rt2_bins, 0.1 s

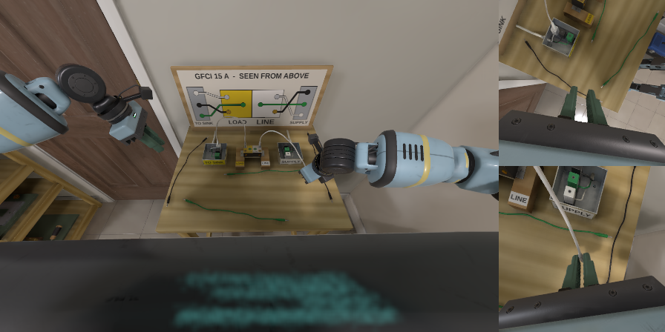R 453 -222 66, 40 -1 -92, 44 -88 20, 7. L 480 265 196, 7 -34 -94, -98 -20 0, 18. Base. Head -1 52. Camera 113 -2 557, 61 -1 -79, -2 -100 0

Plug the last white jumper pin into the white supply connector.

0 138 130 138 139 119 132 255 128 128 128 128 128 128 214 128 128 128 128 128
